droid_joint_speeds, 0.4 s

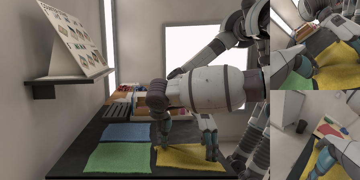R joints 68 2 -92 99 47 -55 9, 369 368 21, 0 1 -100, 0 100 1, 119, tips 22 -17 151, 30 126 154, 6 126 154. L joints 42 67 -40 98 104 -70 -78, 550 392 67, 1 0 -100, 1 100 0, 0, tips 22 -46 154, 30 -64 155, 6 -62 154. Torso joints 526. Base. Camera 597 1208 434, 7 -98 -18, -100 -7 -4

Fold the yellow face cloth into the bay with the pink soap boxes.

[0.00, 0.00, 0.00, -0.01, 0.00, 0.00, 0.00, 0.29, -0.001, 0.065, 0.012, 0.000, -0.029, 0.007, 0.000, -0.027, 0.003, 0.00, 0.00, 0.00, 0.00, 0.00, 0.00, 0.00, 1.00, 0.000, 0.000, 0.000, 0.000, 0.000, 0.000, 0.000, 0.000, 0.000, 0.000, 0.000, 0.000, 0.000]
